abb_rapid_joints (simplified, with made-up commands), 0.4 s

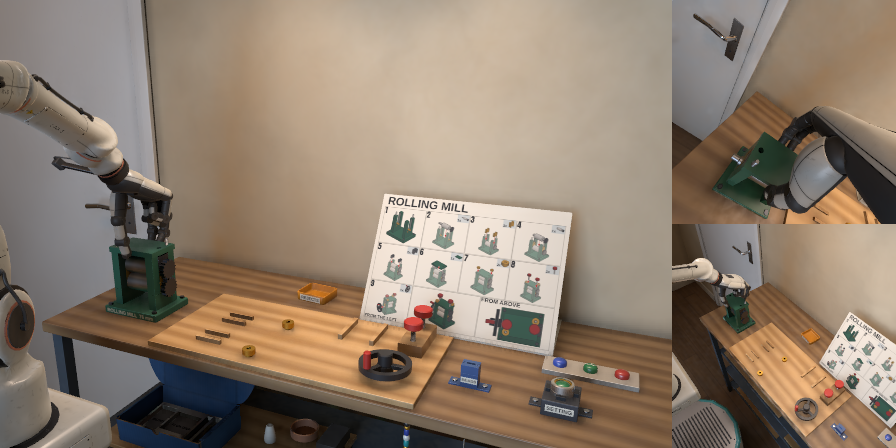R joints -21 -5 120 -34 36 27, 568 160 163, 1 -2 -100, 100 2 1, 77, tips 21 17 177, 34 115 178, 9 115 178, -15 61 79, -31 59 72. Torso joints 502. Base. Camera -478 -842 609, 87 42 -28, 43 -90 0
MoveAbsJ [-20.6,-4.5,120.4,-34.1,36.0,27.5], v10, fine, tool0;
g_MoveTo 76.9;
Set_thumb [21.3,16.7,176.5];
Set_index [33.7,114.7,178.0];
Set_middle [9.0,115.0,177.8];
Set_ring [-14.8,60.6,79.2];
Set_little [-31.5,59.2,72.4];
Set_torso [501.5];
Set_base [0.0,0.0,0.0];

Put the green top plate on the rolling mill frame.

MoveAbsJ [-20.6,-4.4,119.9,-33.7,36.7,26.7], v10, fine, tool0;
g_MoveTo 89.2;
Set_thumb [21.0,8.2,176.5];
Set_index [33.3,123.7,177.9];
Set_middle [8.9,123.5,177.7];
Set_ring [-14.8,59.7,81.2];
Set_little [-31.0,58.7,75.0];
Set_base [-0.1,-0.1,0.0];
